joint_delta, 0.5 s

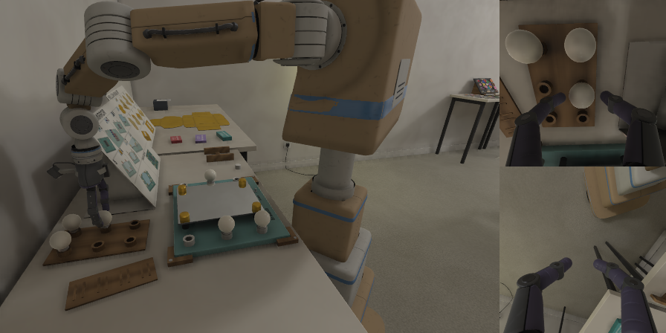R joints 124 70 -126 142 -79 3 88, 241 -379 172, 0 0 -100, 33 95 0, 31, tips 0 -24 146, 0 24 147. L joints 89 47 -118 61 -63 13 -113, 429 487 55, 0 0 -100, 77 -64 0, 51, tips 0 34 146, 0 -33 147. Torso joints 548. Base. Camera -188 734 425, 52 -76 -39, -82 -57 1

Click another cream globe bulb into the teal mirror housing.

R500500500500500500500501t500500500i500500500 L496499501498505498500490t500495500i500505500 B500500500
